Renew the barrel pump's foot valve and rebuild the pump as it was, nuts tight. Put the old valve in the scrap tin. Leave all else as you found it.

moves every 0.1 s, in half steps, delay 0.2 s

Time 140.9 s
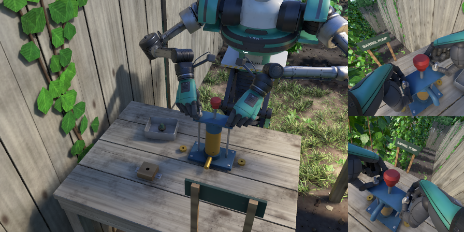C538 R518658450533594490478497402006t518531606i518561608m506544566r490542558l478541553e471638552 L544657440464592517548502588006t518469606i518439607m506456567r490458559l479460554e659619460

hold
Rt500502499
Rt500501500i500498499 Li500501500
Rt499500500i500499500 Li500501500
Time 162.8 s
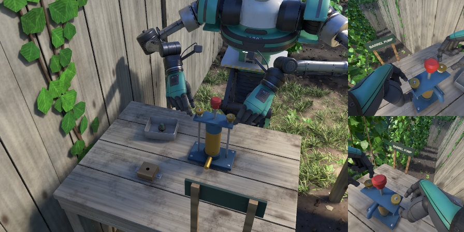C538 R511651450542591491478500402019t515523624i515570625m507544574r490541566l478539560e469634554 L552650439463591520548500588019t513477624i515429625m506457574r490460566l478461560e666617462

R563502495t509503500i500501500 L441500533t501501500
R553502525t515509501 L448502495i502511499
R528500552t510511500 L466500449i501505500
R490500548t502503500 L501500446i500501500
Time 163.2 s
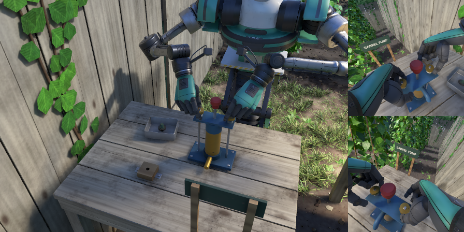C538 R520651446541591491478501402027t510514624i515571625m507544574r490541566l478539560e473637547 L542651445463591520548500588021t515477624i515425626m506457574r490460566l478461560e658618459

R455500528t498500500 L534498462
R441500517 L550500470
R434500510 L556498472t493495499
R455500478t499499500i499486499 L553498506t492488499e554488516
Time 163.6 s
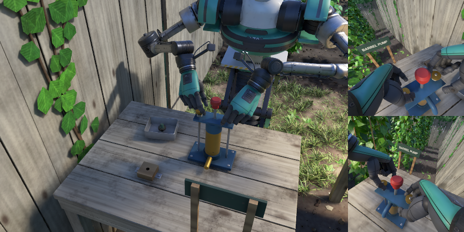C538 R519651454541591490478499402024t517523624i517582626m507544574r490541566l478539560e469635557 L543651436463591521548499588027t522485625i515429625m506457574r490460566l478461560e658618460

R479500444e510506454 L539500547t496491499
R515500448i500499500 L502500552t500498500
R543498471i500502500 L466500538
R556500486 L448500533t502502500
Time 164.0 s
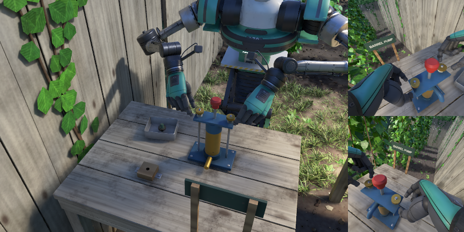C538 R511651450542591491478500402019t515523624i515569625m507544574r490541566l478539560e469635554 L552651439463591520547500588019t513477624i515429625m506457574r490460566l478461560e666616462

R563504495t509504500 L441502533
R551502524t514511500 L449502493i502511499
R527500553t509511499 L466500449
R489500550t501502500 L500498448i500501500
